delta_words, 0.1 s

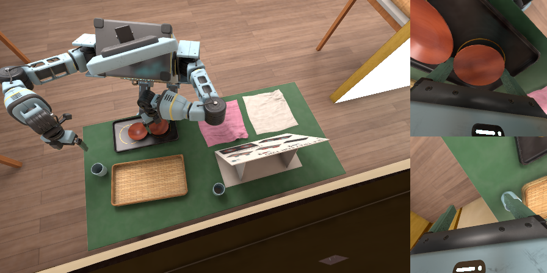R -565 867 315, -1 99 -11, 100 1 -5, 110. L -209 967 484, 9 99 -12, 82 0 58, 103. Base. Camera 999, 4 91 40, 100 -4 0

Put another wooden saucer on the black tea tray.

R down 1 L down 6 tipaway 0 open 7 B500500500
